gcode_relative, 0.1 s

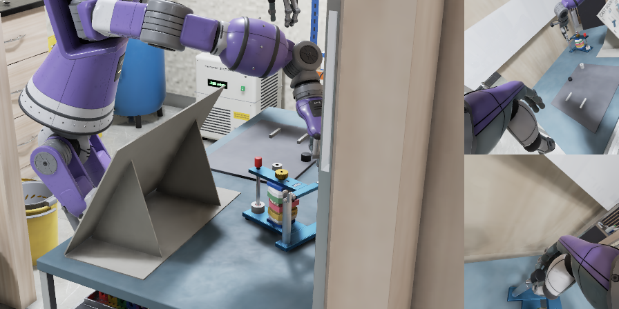R 609 -429 157, -1 -1 -100, 44 -90 0, 20, tips 15 28 124, 24 64 126, 7 63 126, -10 41 59. L 448 264 293, 0 0 -100, -70 71 0, 58, tips 14 -10 124, 23 -83 126, 6 -83 125, -10 -40 66. Base. Camera 647 -1857 798, -15 90 -40, 99 16 0

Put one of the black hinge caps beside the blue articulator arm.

T1 G91 G1 X-0.2 Y-0.1 Z-2.9 A-0.1 B0.4 C-0.1 S5.5
T2 G91 G1 X0.0 Y0.0 Z0.0 A0.0 B0.0 C0.0 S58.5
